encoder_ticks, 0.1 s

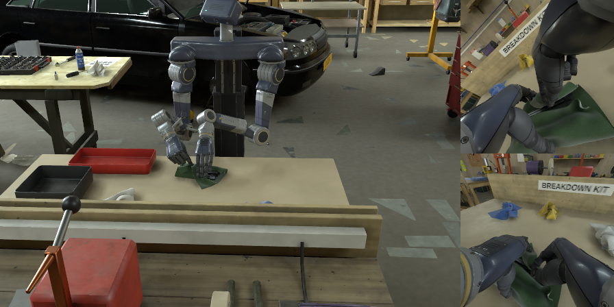R joints 44 5 -32 114 39 -83 6, 442 -137 882, -2 57 -82, 100 4 0, 0, tips 14 41 125, 19 53 126, 7 45 62, -10 43 56, -22 42 51. L joints -39 22 -18 92 -32 -86 52, 445 -91 850, 17 0 -99, -99 -1 -17, 96, tips 15 9 123, 21 -104 125, 4 -106 125, -12 -107 122, -28 -104 102. Torso joints 564. Base. Camera 2168 138 1744, -90 -5 -43, -5 100 -1
2547,2110,1685,3342,2490,1103,2121,0,14,41,125,19,53,126,7,45,62,-10,43,56,-22,42,51,1601,2303,1848,3095,1690,1073,2639,96,15,9,123,21,-104,125,4,-106,125,-12,-107,122,-28,-104,102,564,0,0,2048

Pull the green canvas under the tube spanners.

2546,2112,1685,3339,2491,1105,2121,0,16,55,120,19,37,120,7,45,63,-10,43,56,-22,42,51,1600,2308,1849,3102,1691,1063,2633,96,16,8,123,21,-106,124,4,-106,125,-12,-107,122,-28,-104,102,564,0,0,2048
